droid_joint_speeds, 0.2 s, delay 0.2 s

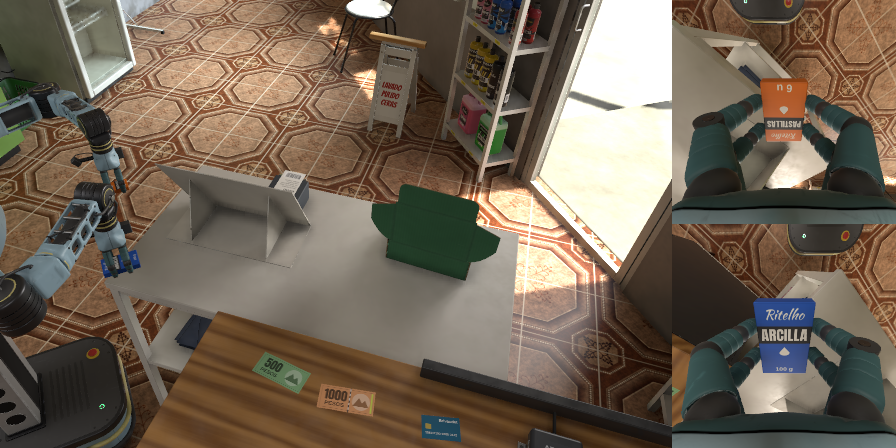R joints 107 69 -98 127 99 -93 -32, 378 -242 1021, 0 0 -100, -1 100 0, 50, tips 19 -32 131, 19 34 131, -19 33 131, -19 -33 131. L joints 86 37 -78 111 90 -100 -16, 418 99 1012, 0 0 -100, -1 100 0, 39, tips 18 28 131, 19 -28 131, -19 -28 131, -19 28 131. Torso joints 703. Base. Camera 462 -1297 2022, 33 65 -68, 90 -44 2

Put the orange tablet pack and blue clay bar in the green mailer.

[0.00, -0.01, 0.00, -0.01, 0.00, 0.00, 0.00, 0.69, 0.000, 0.000, 0.000, 0.000, 0.000, 0.000, 0.000, 0.000, 0.000, 0.000, 0.000, 0.000, 0.00, 0.00, 0.00, -0.01, 0.00, 0.00, -0.01, 0.78, 0.000, 0.000, 0.000, 0.000, 0.000, 0.000, 0.000, 0.000, 0.000, 0.000, 0.000, 0.000, 0.000, 0.037, 0.305, -0.40]
